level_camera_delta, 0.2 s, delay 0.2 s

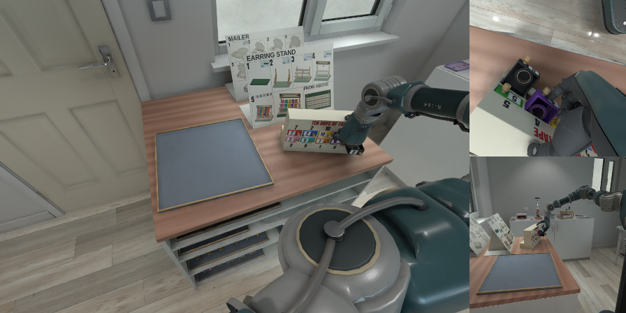R 381 469 543, 6 59 81, -4 81 -59, 46, tips 15 5 124, 15 88 126, 6 44 75, -10 40 66, -21 39 60. Base. Head -50 48. Camera 1422, 0 74 67, 100 0 0

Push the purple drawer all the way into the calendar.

R500500500490500501480t502517500i500493500m500500500r499500500l500500500 B500500500
